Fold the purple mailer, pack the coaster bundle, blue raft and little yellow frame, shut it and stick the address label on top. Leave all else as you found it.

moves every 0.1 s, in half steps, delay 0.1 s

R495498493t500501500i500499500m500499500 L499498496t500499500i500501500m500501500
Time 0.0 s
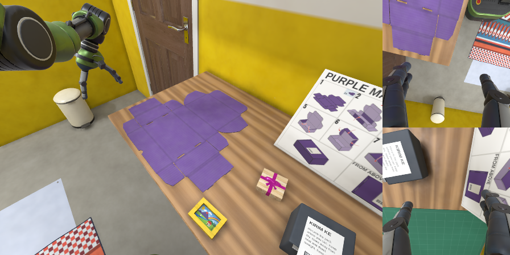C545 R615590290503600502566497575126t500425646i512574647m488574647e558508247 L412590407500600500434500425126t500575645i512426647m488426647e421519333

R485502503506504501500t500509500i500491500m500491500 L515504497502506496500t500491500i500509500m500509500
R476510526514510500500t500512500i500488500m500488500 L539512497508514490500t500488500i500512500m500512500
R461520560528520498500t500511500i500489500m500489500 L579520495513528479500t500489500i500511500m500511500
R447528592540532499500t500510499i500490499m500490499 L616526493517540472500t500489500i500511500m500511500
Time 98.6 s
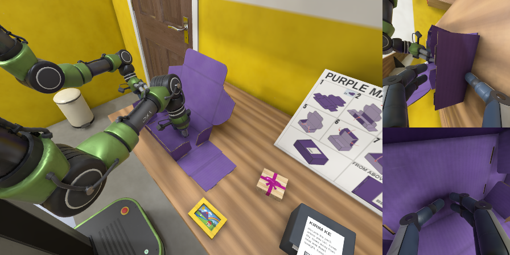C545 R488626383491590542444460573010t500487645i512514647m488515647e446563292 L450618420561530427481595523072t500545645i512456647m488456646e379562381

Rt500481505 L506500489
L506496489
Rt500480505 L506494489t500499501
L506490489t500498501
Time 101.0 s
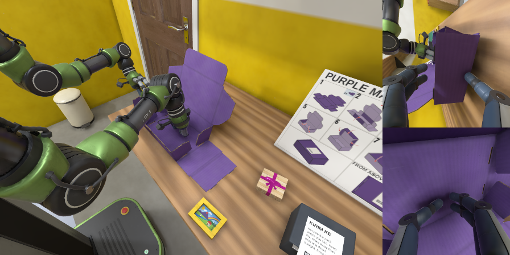C545 R487625383491590543444460573012t500485645i512514647m488515647e446563292 L451610419561531427480595524072t500545645i512456647m488456646e378563379

Rt500475505
hold
Lt500499500
Lt500498500
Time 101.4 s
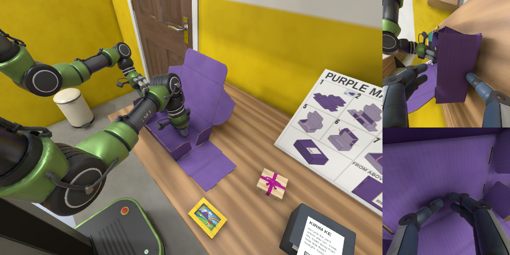C545 R487625383491590543444460573012t500485645i512514647m488515647e446563292 L451610419561531427480595524075t500548646i512456647m488456646e378563379

Lt500497500
L512494483499500499500t500497501
Rt500475505 L518478475503500503500t500497501
L525468465510502507500t500497501
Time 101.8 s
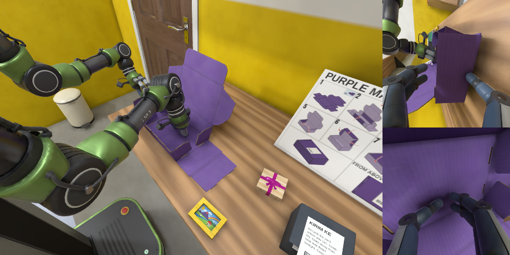C545 R487625383491590543444460573012t500485645i512514647m488515647e446563292 L451610419561532427480595524074t500547645i512456647m488456646e378563378

L531464460512502510500t500497501
L535466456514502512500t500497501
Rt500474505 L538472453514500512500
L538478450515500513500
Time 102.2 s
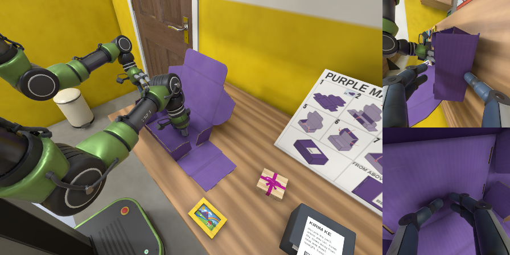C545 R487625383491590543445460573012t500485645i512514647m488515647e446563292 L455604414558541430474591532070t500543646i512456647m488456646e378564374

L538484450517500515500t500502500
L538488450517500515500t500504500
L539494451517500515500t500505500
L531498460512500510500t500506500
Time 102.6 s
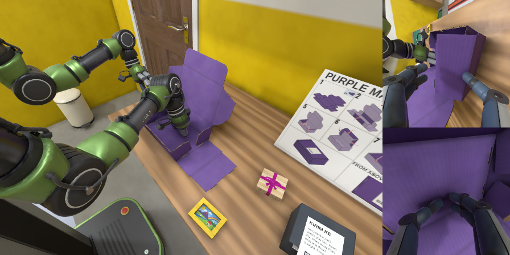C545 R487625383491590543445460573012t500485645i512514647m488515647e446563292 L460600407554553435467585541067t500541646i512456647m488456646e378564370

Lt500506500
Lt500507500
Rt500473505 Lt500507500
L502506496t500507500
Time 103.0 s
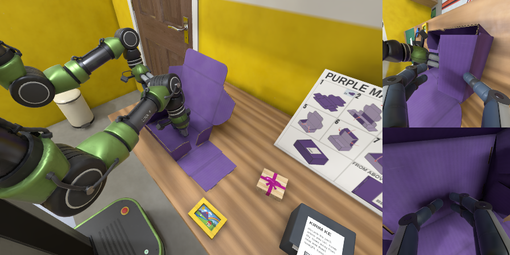C545 R487625383491590543445460573012t500485645i512514647m488515647e446563292 L464600403552559438463581546069t500542646i512456647m488456646e378564369

Lt500508500
Rt500467504i500506500m500505500 L497504503494500497500t500496500i500506500m500506500
Rt500456500i500514500m500514500 L480502522481500485500t500489500i500512500m500512500
Rt500446497i500522500m500522500 L459504547467500474500t500488500i500512500m500512500
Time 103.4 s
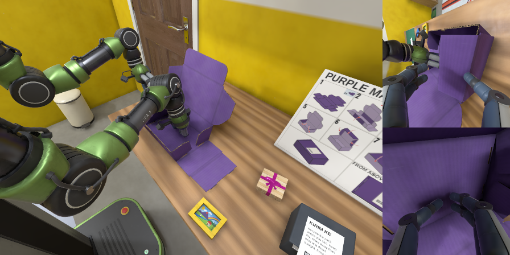C545 R487625383491590543445460573015t500484645i512516647m488516647e446563292 L464599403552558437464582545067t500542646i512459647m488458646e378564369

Rt500444496i500522500m500522500 L442514566457500466500t500502500i500512500m500512500
R502520490 L433530575456500465500i500512500m500512500
R503502486t500451497 L432544570461500468500i500512500m500512500
R503484483 L436554563471500475500t500499500i500508500m500508500
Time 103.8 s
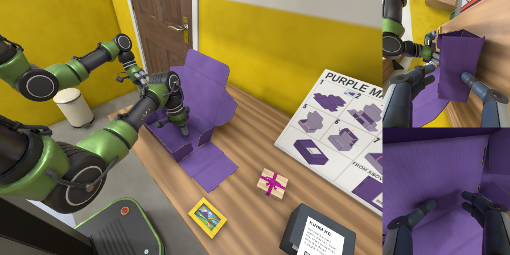C545 R487624385491590543444460573052t500469644i512539647m488539647e446563292 L455602414560532427479595524050t500540646i512473647m488473647e378564374

R503474483t500460496 L442558552t500486498i500504498m500504498
R503468486503504511500 L451560541499500499500t500495500i500504500m500504500
R505454487511518529500t500487497 L463556525512498510500t500491500
R507442485517534550500t500513503 L476550509522500518500t500489501
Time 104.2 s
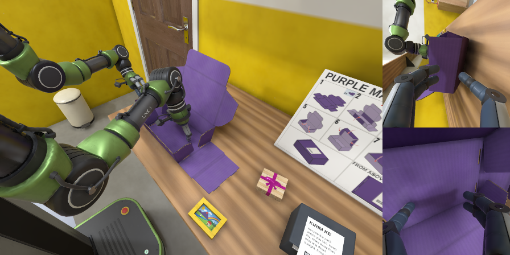C545 R488619383490590542446459574094t500429641i512540647m488540647e446564291 L446611422562520424487598516036t500533645i512480646m488480646e378562382

R513444479524548568500t500526505 L490542498525500520500t500488500
R519454474528554581500t500527504 L500532492525500520500t500491500i500502500
R523464469532558588500t500518501 L503522492519500515500t500488495i500511496m500511496
R525470468532558591500t500509500 L503514494t500496500i500501500m500501500
